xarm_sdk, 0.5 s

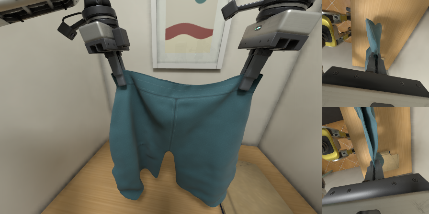R 415 -142 543, 6 15 -99, 100 -1 6, 3. L 417 165 543, 6 -19 -98, 100 0 6, 4. Base. Head 9 23. Camera 132 14 593, 91 14 -39, 15 -99 0
right.set_servo_cartesian([414.9, -142.1, 542.8, 176.3, -8.5, 90.0])
right.set_gripper_position(24)
left.set_servo_cartesian([417.4, 165.4, 542.7, 176.4, 10.9, 89.3])
left.set_gripper_position(29)
base.move(0.0, 0.0, 0.0)
head.move(8.7, 23.0)

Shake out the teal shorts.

right.set_servo_cartesian([405.7, -151.7, 533.9, 172.4, -0.3, 90.2])
right.set_gripper_position(0)
left.set_servo_cartesian([407.0, 177.0, 532.7, 172.2, 0.5, 89.5])
left.set_gripper_position(44)
